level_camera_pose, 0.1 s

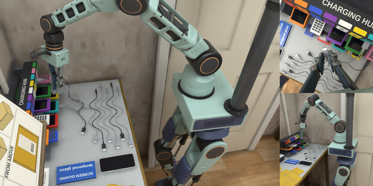R -327 728 827, -10 99 -14, -80 1 60, 16. Base. Camera 929, 2 67 74, 100 -3 0
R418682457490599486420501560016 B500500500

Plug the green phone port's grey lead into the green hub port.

R412680469487598489434499575000
